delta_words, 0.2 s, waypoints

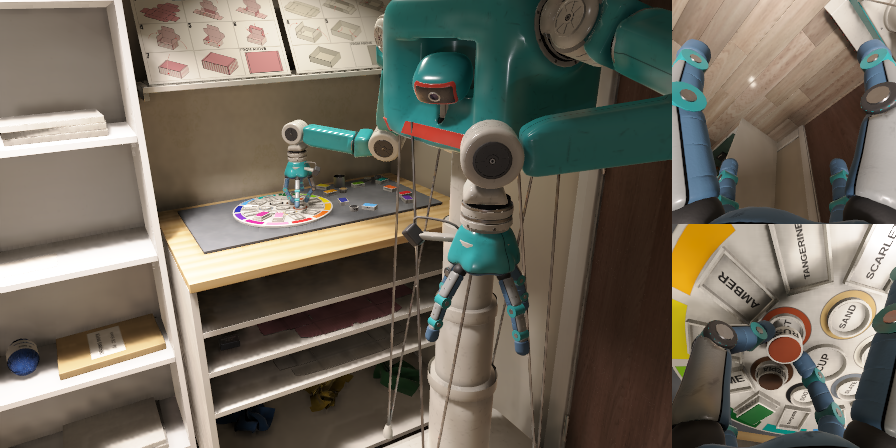R -134 503 1580, 0 100 0, -100 0 2, 25, tips 0 -19 123, 93 0 111, 0 20 123, -90 0 114. L 171 352 581, 0 100 0, -44 0 90, 126, tips 0 73 123, 73 0 123, 0 -73 123, -73 0 123. Base. Camera 550, -1 35 94, 100 4 0

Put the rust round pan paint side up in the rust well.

R right 1 down 8 tipaway 0 close 15t500502499i500500500m500496499r496500496 L right 0 B499500500
